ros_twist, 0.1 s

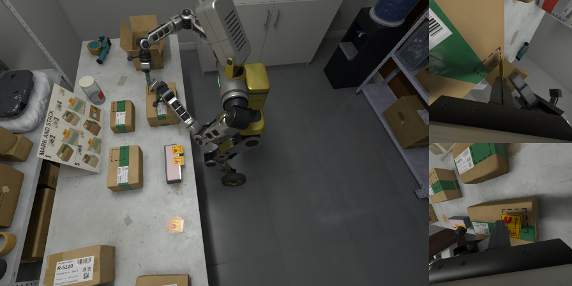R 498 -175 169, 3 51 -86, 10 -86 -50, 0. L 467 -170 155, 44 -77 -46, 58 -14 80, 1. Base. Camera 222 758 1138, -7 -47 -88, -100 8 3

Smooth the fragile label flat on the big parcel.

right_twist: {linear: {x: 0.000, y: 0.000, z: -0.075}, angular: {x: 0.00, y: 0.00, z: 0.00}}
right_gripper: {position: 0.000}
left_twist: {linear: {x: -0.001, y: -0.001, z: -0.043}, angular: {x: 0.00, y: 0.00, z: 0.00}}
left_gripper: {position: 0.000}
cmd_vel: {linear: {x: 0.000, y: 0.000}, angular: {z: 0.00}}
